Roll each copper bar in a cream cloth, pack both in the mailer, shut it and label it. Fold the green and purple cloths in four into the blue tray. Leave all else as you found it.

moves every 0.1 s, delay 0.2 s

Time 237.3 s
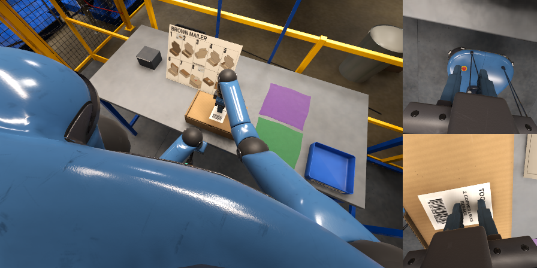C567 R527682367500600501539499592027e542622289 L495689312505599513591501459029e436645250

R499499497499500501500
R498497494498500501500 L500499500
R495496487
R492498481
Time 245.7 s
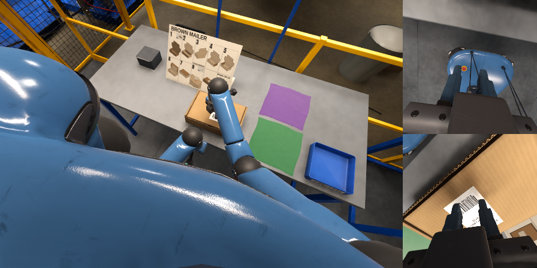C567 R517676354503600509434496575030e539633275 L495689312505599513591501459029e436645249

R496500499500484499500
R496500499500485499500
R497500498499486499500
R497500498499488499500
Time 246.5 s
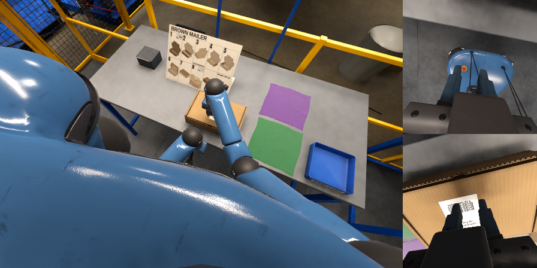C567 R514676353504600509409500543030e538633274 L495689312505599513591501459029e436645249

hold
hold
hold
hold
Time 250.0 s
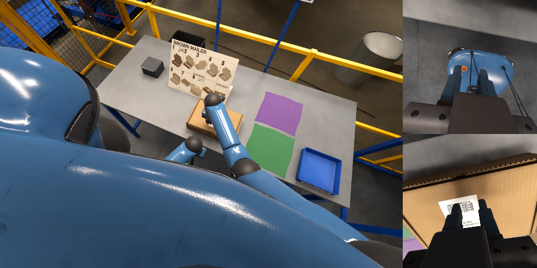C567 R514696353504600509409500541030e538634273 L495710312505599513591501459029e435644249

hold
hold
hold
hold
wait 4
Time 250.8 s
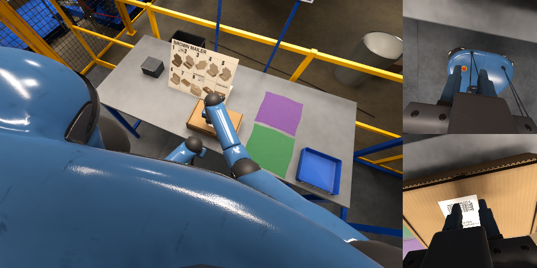C567 R514696353504600509409500541030e538634273 L495710312505599513591501459029e435644249

hold
hold
hold
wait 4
B500499500
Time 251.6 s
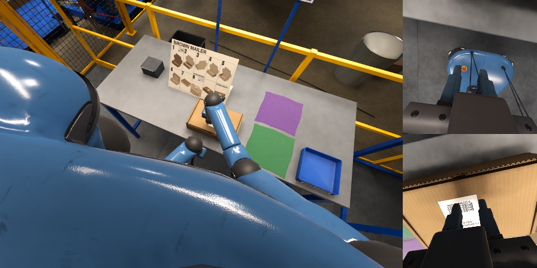C567 R514696353504600509409500541030e538634273 L495710312505599513591501459029e435644249

B502494500
B506485500
B510476501
B513467501
B516459501
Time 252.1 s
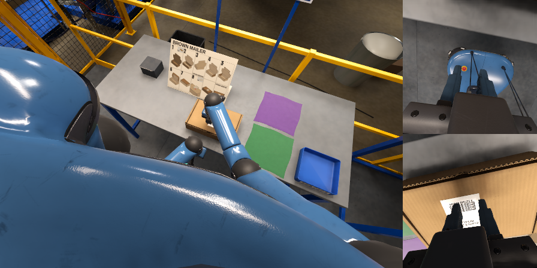C567 R515696353504600509409500541030e540634273 L496710312506599513591500459029e437644249

B519453501
B521447501
B522443501
B523440502
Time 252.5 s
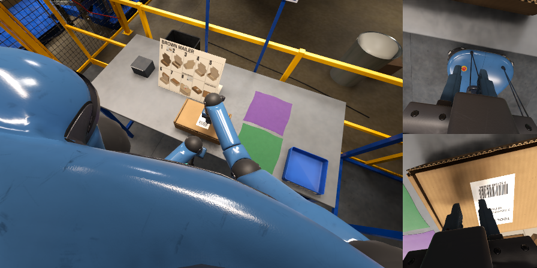C567 R514696353504600509409500541030e538634273 L495710312505599513591500459029e435644249

B524439502
B524438502
B524439501
B523442501
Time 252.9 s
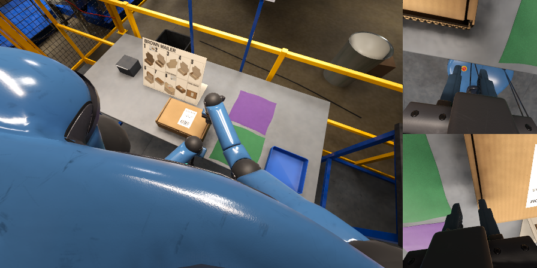C567 R514696353504600509409500541030e538634273 L495710312505599513591500459029e436644249

B521447501
B519452501
R498499500 B517458501
B514465501
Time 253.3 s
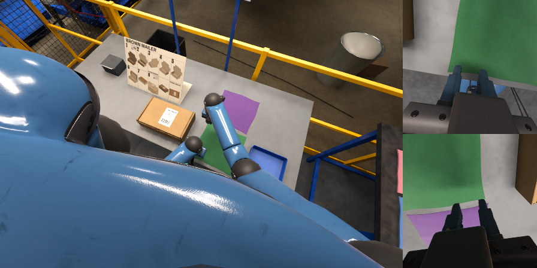C567 R514696353503600509409499541030e537634273 L495710312505599513591501459029e434644249

B510474501
B506482501
B503491500
hold
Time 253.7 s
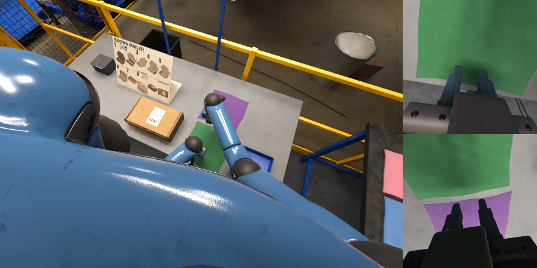C567 R514696353503600509409499541030e537634273 L494710312505599513591501459029e434644249

hold
hold
hold
hold
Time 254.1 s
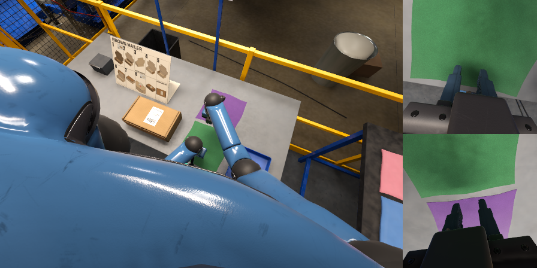C567 R514696353504600509409500541030e538634273 L495710312505599513591501459029e435644249

hold
hold
hold
R499505500 L499500499499500500500
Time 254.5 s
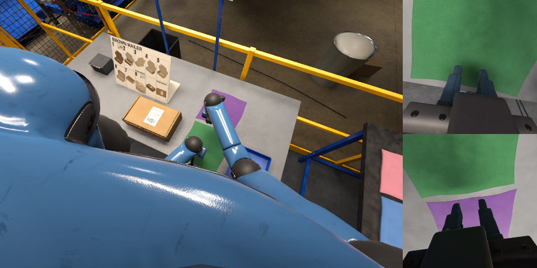C567 R514696353503600509409500541030e538634273 L495710312505599513591501459029e435644249

R500511499499500500500 L499501497498500501500
R501517498498501501500 L500502496497501501500
R502522498497501502500 L500504495496501502500
R502524497497501501500 L499507494496501502500
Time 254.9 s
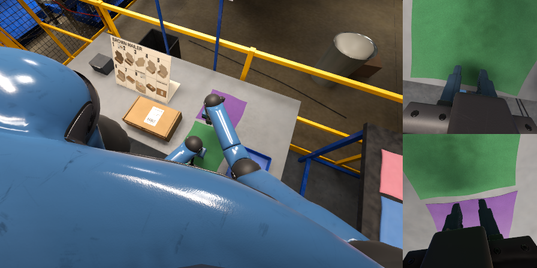C567 R515699353504600508409500541030e538634273 L495710312505599511591500459029e436644249

R501524497497501501500 L499509493496501502500
R501524498497501502500 L498510494496501502500
R502524498 L498511494496501501500
R502521498499501501500 L499513494496501501500
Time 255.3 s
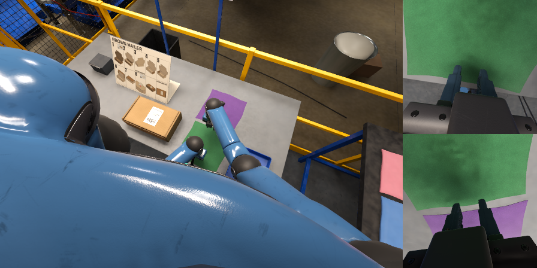C567 R515709352502600503410500543030e538631277 L494713309502600505590501457029e436645250

R502518498 L499513496
R502512499499501500500 L499510497
R501508499 L499508498500501500500
R500503500
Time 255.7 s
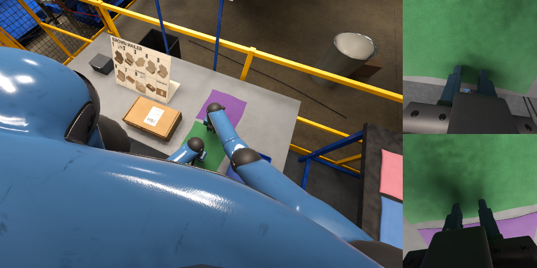C567 R516719351500600501410500544030e537627281 L494719307500600500590500456029e438645251

L500501500
hold
hold
hold
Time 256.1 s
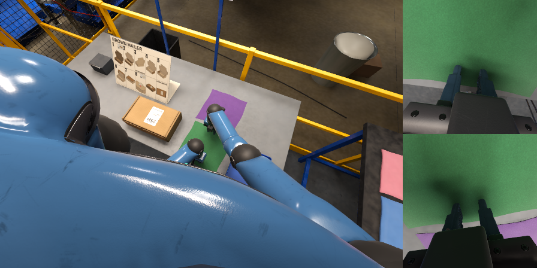C567 R516721351500600500410500544030e537626283 L494721306500600500589500455029e438645251

R500500500
hold
L500499499
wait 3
R500502500 L500501500
R500505500 L500503500
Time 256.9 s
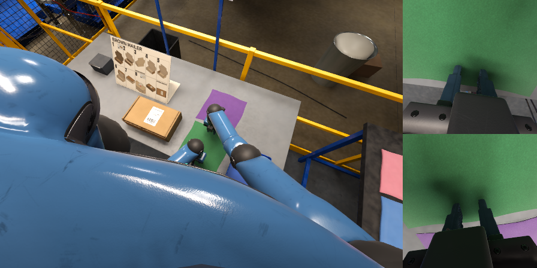C567 R516721351500600500410500544030e537626284 L494721306500600500589500455029e438645251

R500506500 L500503500
R500505500
hold
L500501501
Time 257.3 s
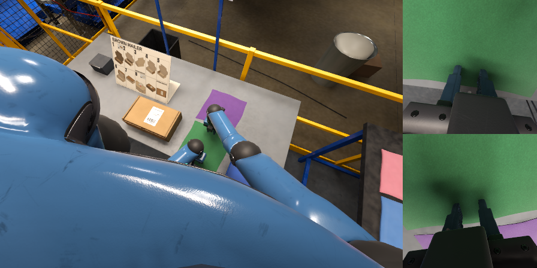C567 R516722352500600500410500544030e536624286 L494722306500600500589500455029e438645252

R501504498
R501503498
R501503498500500500490 L500501501500500500490
R501503498500500500490 L500502501500500500490
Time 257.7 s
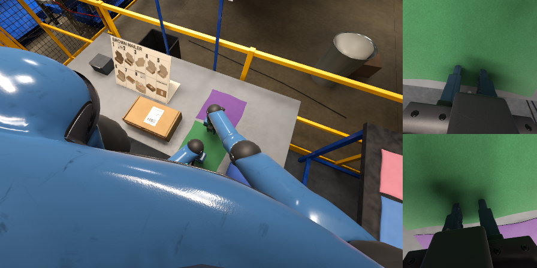C567 R516722352500600500410500544030e536623286 L494722306500600500589500455029e438645252

R501503498499500500490 L500502500500500500490
L500501500
hold
R501504498500500500503 L500502500500500500504
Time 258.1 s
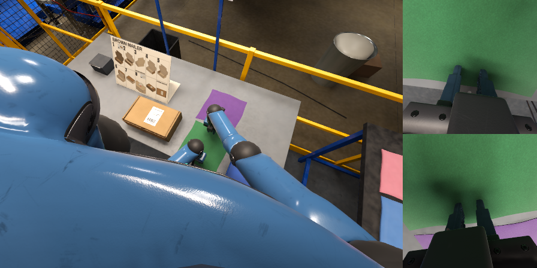C567 R516722352500600500410500544021e536624286 L494722306500600501589500455023e438646252

hold
R501504498
hold
L500502501
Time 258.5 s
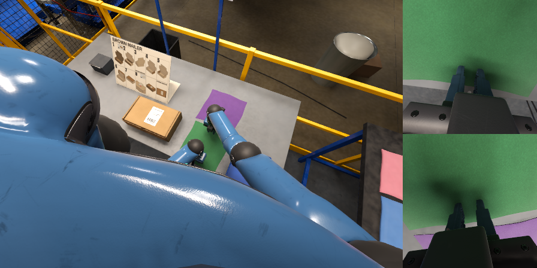C567 R516722352500600501410500544023e536624285 L494722306500600501589500455023e438645252

R501504498499500500492 L500502501499500500490
L500502501499500500490
L500502500500500500490
R501505498500500500504 L500502500
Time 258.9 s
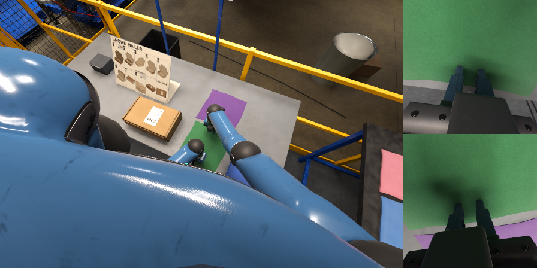C567 R516722352500600500410500544023e536624286 L494722307500600500589500455022e438646252

L500502500500500500504
R501504498
R501504498499500500494 L500501500500500500491
L499502500500500500491
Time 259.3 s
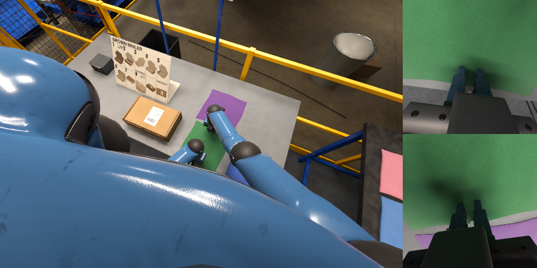C567 R516722352500600501410500544016e536624286 L494722307500600500590500455018e438646252

L499502500500500500491
L500501500
hold
hold
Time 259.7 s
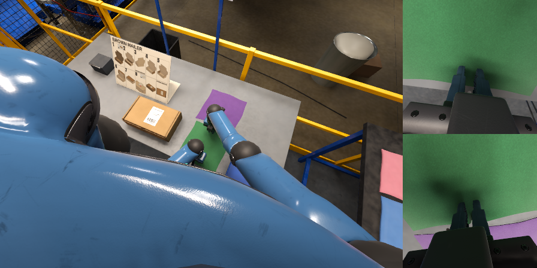C567 R516722352500600501410500544011e536624286 L494722306500600500590500455018e438646252

hold
hold
L500501500500500500503
R501504498499500500504
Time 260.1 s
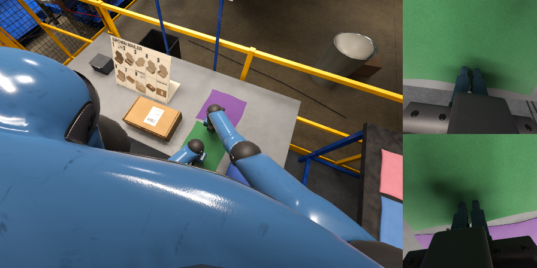C567 R516722352500600501410500544011e536624286 L494722306500600500589500455009e438646252

R501504498499500500496 L499502501500500500494
L499502501500500500494
L500501500499500500494
L500502500
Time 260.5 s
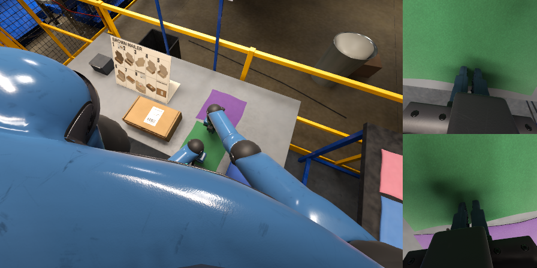C567 R516722352500600500410500544011e536623286 L494722307500600501590500455012e438646252

hold
R501504498500500500503 L500501500500500500506
hold
hold
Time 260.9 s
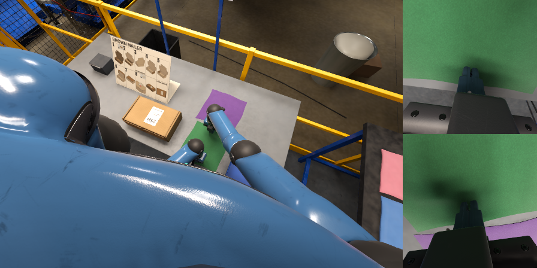C567 R516722352500600500410500544005e536623286 L494722306500600500590500455002e438646252

L500502500
hold
R501504498499500500495 L499502500500500500495
hold
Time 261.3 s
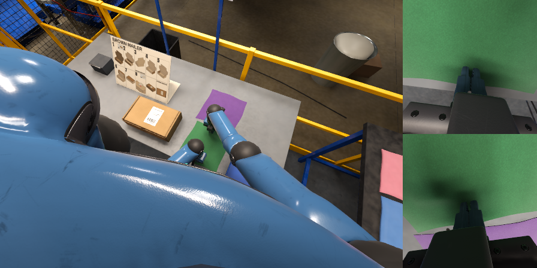C567 R516722352500600501410500544005e536624286 L494722306500600500589500455006e438646252

hold
hold
hold
hold
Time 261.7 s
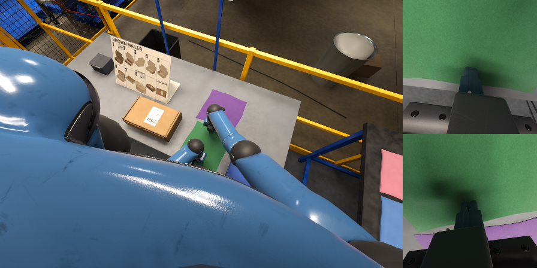C567 R516722352500600500410500544002e536623286 L494722306500600500590500455000e438646252

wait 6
L500498501
L501497501500500501536
L501498501
hold
hold
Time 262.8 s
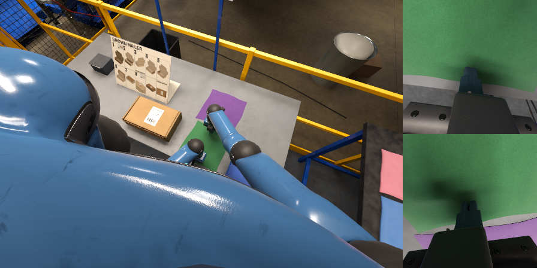C567 R516722352500600500410500545002e536623286 L494722306500600500590500455000e438646252

hold
hold
hold
hold
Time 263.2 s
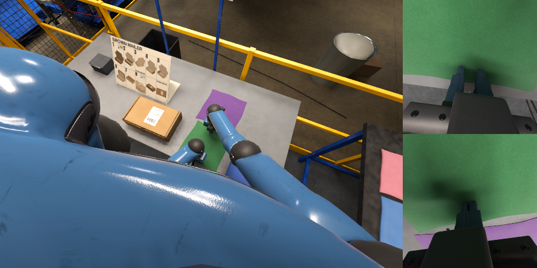C567 R516722352500600500410500545002e536623286 L494721306500600500590501455028e438646252

hold
hold
L500500501
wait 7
L500502501
L499505502
L499505502
hold
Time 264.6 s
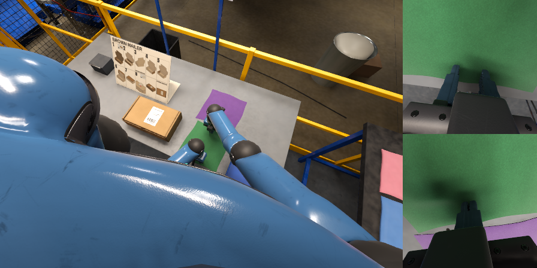C567 R516722352500600500410500545002e536623286 L494722307500600500590501455036e438646252

hold
hold
hold
L499503500
L499504500500500500492
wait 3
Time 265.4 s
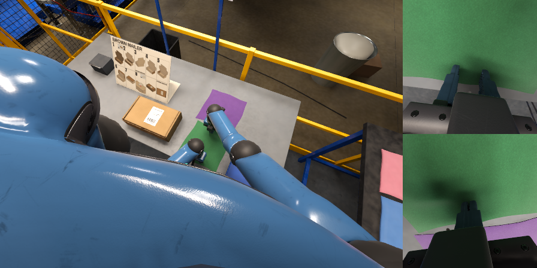C567 R516722352500600500410500545002e536623286 L494722307500600500590500455036e439646252

hold
hold
L500503500500500501496
hold
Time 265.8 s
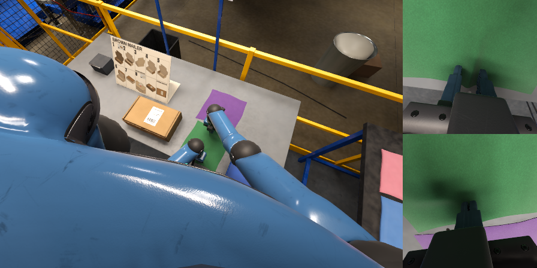C567 R516722352500600500410500545002e536623286 L494722307500600500590500455028e439646252

L499504500
hold
L499504500500500500494
hold
hold
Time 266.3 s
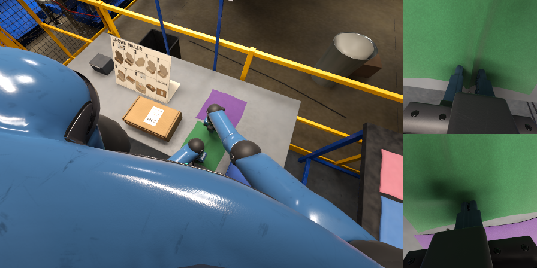C567 R516722352500600500410500545002e536623286 L494722307500600500590500455024e439646253

hold
L499503500500500500495
L499504500
hold
hold
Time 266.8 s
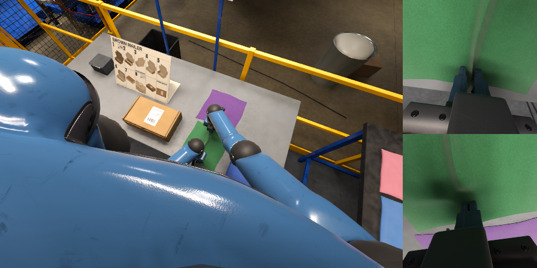C567 R516722352500600500410500545002e536623286 L494722307500600500590500455014e439646253

L499504500499500501495
hold
L499504500500500500500
hold
L499504500500500500497
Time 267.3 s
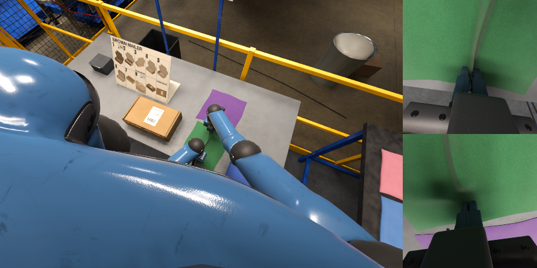C567 R516722352500600500410500545002e536623286 L494722307500600500590500456008e439646253

hold
L499503500500500501505
hold
L499504500500500500495
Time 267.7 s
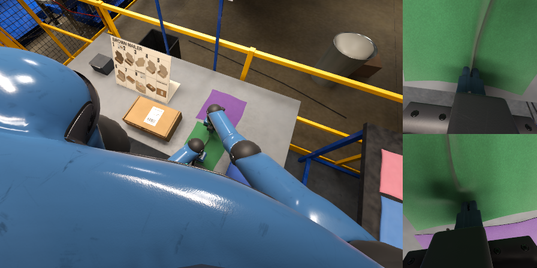C567 R516722352500600500410500545002e536623286 L494722307500600500590500456003e439646253

hold
L499503500
hold
hold
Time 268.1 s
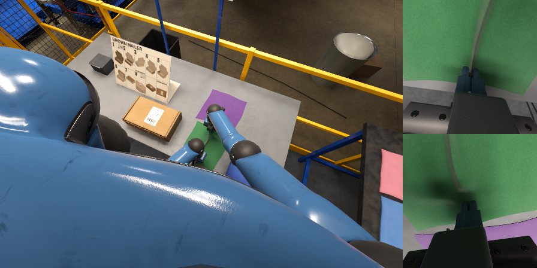C567 R516722352500600500410500545002e536623286 L494722307500600500590500456005e439646253

hold
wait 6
R501500498 L499499500
R501496498 L499495500
R500489499 L499488500
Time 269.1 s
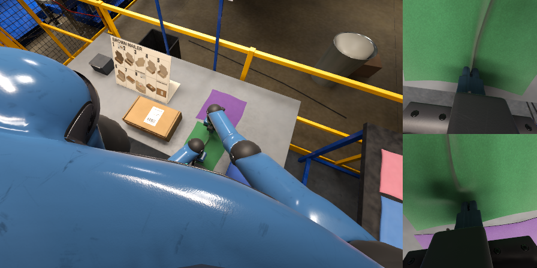C567 R516722352500600500410500545002e536623286 L494722307500600500590500456002e439646253

R500483499500499500500 L500483499
R500481499500499501500 L500481499
R499481500 L499481500500499501500
R499482501501499501500 L499482500500499502500
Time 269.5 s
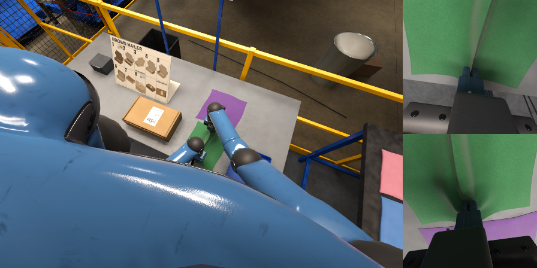C567 R516717351500600500410500544002e538628281 L494716307500600500590500456002e438645251

R499482501501499502500 L500482501
R499482502 L500482501501500502500
R499482501500500502500 L499482501501499503500
R498482501501499502500 L498482501501499502500
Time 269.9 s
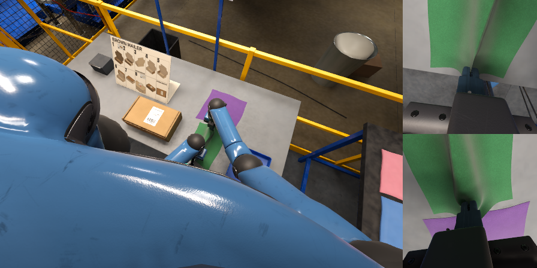C567 R516708352497600501410497543002e539632276 L493708307498600501590502456002e437645251

R497482502501499502500 L498482501501500502500
R496482502501500502500 L497482501501500502500
R496483502501500502500 L497483502501499502500
R496485503 L496485502
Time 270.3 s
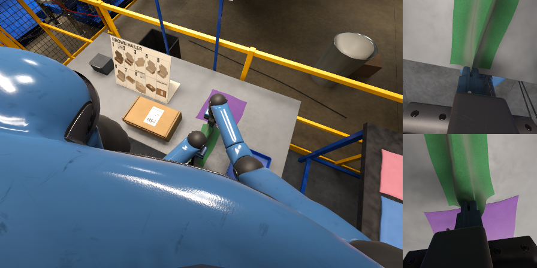C567 R515700353494600502410494542002e540633275 L493700307494600502590506457002e437645252

R496487503500499501500 L496487502500500501500
R496490502 L497490502500500501500
R497493501 L498494501
L499497501501500501500
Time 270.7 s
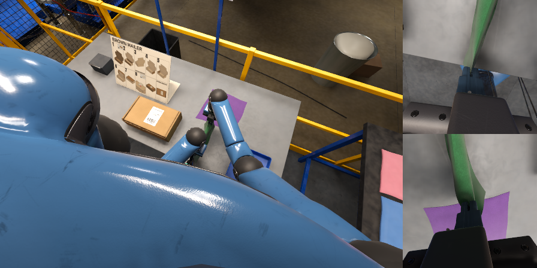C567 R513694353492600503410492542002e540633275 L491693308493600503590508458002e438645252

hold
hold
hold
hold
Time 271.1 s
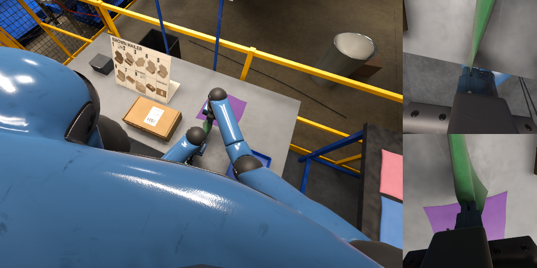C567 R512693354492600503410492542002e540632275 L491692309492600504590509458002e438646252

L500500499
hold
hold
hold
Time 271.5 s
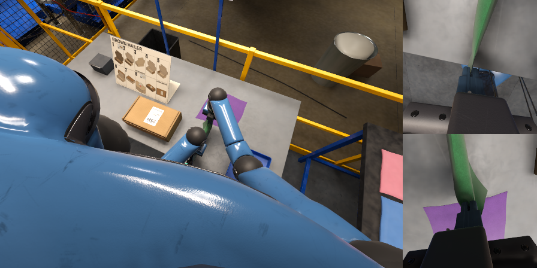C567 R512693354492600503410492542002e540632275 L491692308492600504590509458002e438646252

hold
hold
hold
hold
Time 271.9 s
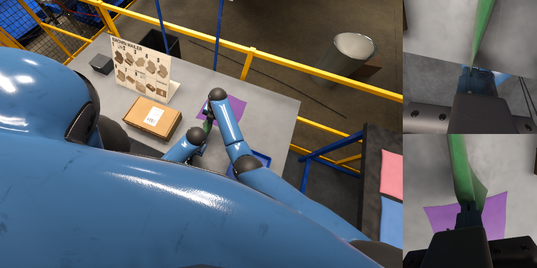C567 R512693354492600503410492542002e540632275 L491692308492600504590509458002e438646252

hold
hold
hold
hold
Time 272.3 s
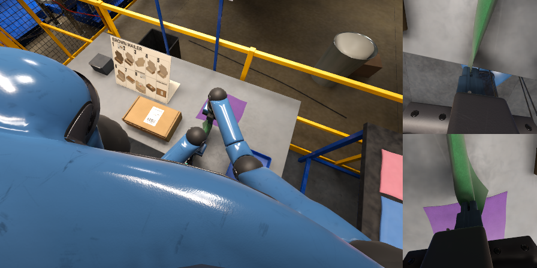C567 R512693354492600503410492542002e540632275 L491692308492600504590509458002e438646252

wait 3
R500500500500500501500 L500500499
R502502499501500501500 L502502498
R505504498501500501500 L506505498500500501500
R509507497502500502500 L510508496501500502500
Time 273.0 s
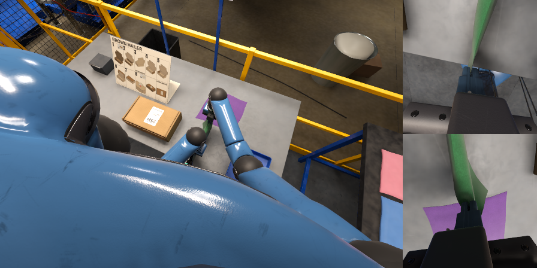C567 R512693354492600503410491542002e540632275 L491693308492600504590509458002e438646252

R513510496502500504500 L513510494502500503500
R514511495502500504500 L514511494502500503500
R514511494501500503500 L515511494501500503500
R514511493501500502500 L514511493501500503500
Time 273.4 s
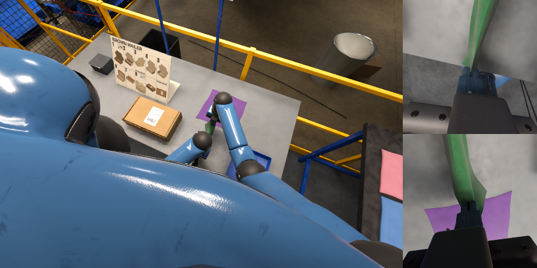C567 R517696352488599505410486542002e543635272 L495697306488599506590513458002e438646255

R514512493501500502500 L513511493501500502500
R514512493502500502500 L514511493501500502500
R514512493501500502500 L514512493
R514513494501500502500 L514512494500500501500
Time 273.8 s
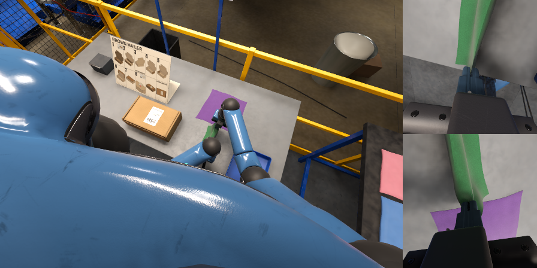C567 R523702349484598507411483541002e546638267 L502702303484598507589518458002e440647260

R513513494501500502500 L513513494501500501500
R513513493 L513513494501500501500
R513513494501500501500 L512513493500500502500
R513513494501500501500 L513513493
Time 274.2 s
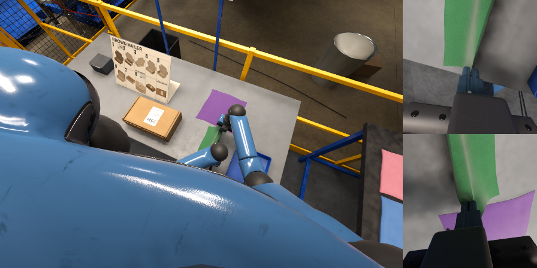C567 R529707346481598509411479541002e549641263 L508708301482598509589520459002e444648264

R512514494501500501500 L513514494
R512514494501500501500 L512514494501500501500
R512514495 L512514494
R511513495500500501500 L511512495
